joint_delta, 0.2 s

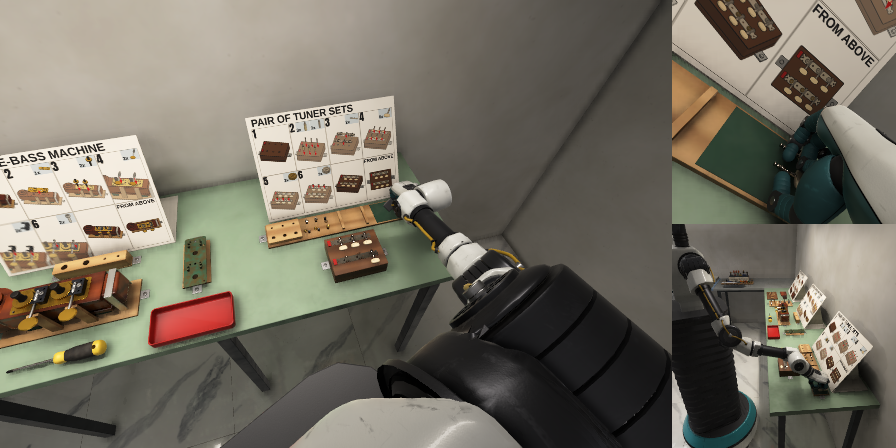R joints 8 38 59 35 -30 6, 443 -596 6, 11 -5 -99, 92 -38 12, 4, tips 17 33 106, 18 61 108, 6 44 74, -10 40 66, -21 39 59. Torso joints 451. Base. Head -38 52. Camera 49 -52 747, 49 -38 -78, -62 -79 0

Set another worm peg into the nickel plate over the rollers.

R502498496500501499496t500503501i500494500m500500500r500500499l500500499 B500500500
